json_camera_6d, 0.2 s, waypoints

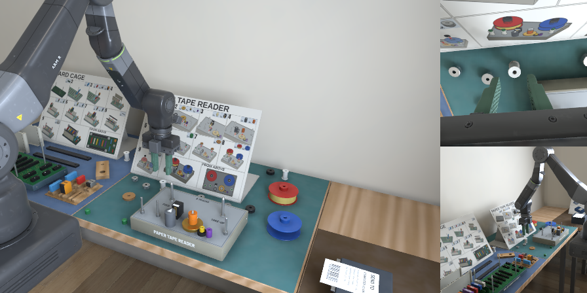R -187 73 1146, -4 90 43, 91 21 -36, 38. Base. Camera 1389, 4 -90 -43
{"arm": {"position": [-0.187, 0.073, 1.146], "rotation": [0.415, -0.375, 0.829, 0.909, 0.210, -0.360], "gripper": 0.038}, "base": [0.000, 0.000, 0.000]}

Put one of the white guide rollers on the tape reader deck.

{"arm": {"position": [-0.187, 0.091, 1.154], "rotation": [0.415, -0.378, 0.828, 0.909, 0.214, -0.358], "gripper": 0.038}, "base": [0.000, 0.000, 0.000]}
